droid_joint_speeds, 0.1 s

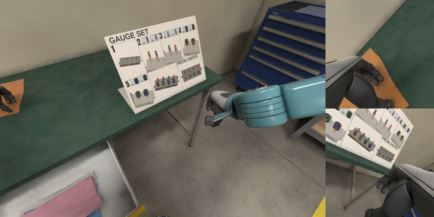R joints 123 44 -125 136 42 -70 105, 465 -170 933, 10 0 -99, 99 0 10, 50, tips 15 15 124, 21 80 125, 4 79 125. L joints 62 56 -30 41 55 -55 2, 577 663 865, 0 0 -100, -89 -46 -1, 44, tips 15 -17 124, 21 -76 125, 4 -76 125. Torso joints 259. Base. Head 0 49. Camera 165 -1 1310, 66 0 -75, 0 -100 0

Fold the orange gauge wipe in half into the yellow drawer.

[0.00, 0.01, 0.00, 0.01, -0.01, -0.01, 0.00, 0.48, 0.000, 0.000, 0.000, 0.000, 0.000, 0.000, 0.000, 0.000, 0.000, -0.03, 0.02, 0.01, 0.05, 0.00, -0.01, 0.03, 0.83, 0.010, -0.074, -0.020, 0.000, 0.047, -0.012, 0.000, 0.026, -0.002, 0.000, 0.000, 0.000, 0.00, 0.00, 0.00]
